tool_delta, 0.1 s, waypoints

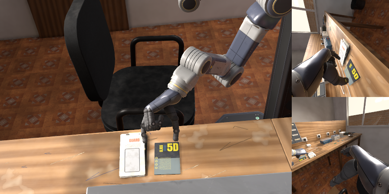R -112 574 1196, 13 67 -73, -87 -28 -41, 96, tips 15 -12 123, 21 106 124, 4 106 125, -13 107 122, -28 104 102. L -31 752 651, -1 71 -70, 100 0 -1, 48, tips 15 -3 124, 15 -90 125, 6 -43 74, -10 -40 66, -21 -40 60. Camera 796, -6 67 74, 100 9 0

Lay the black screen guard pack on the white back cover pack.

R500500500500500500500 L504514518498499497500t500500500i500500500m500500500r500500500l499500499
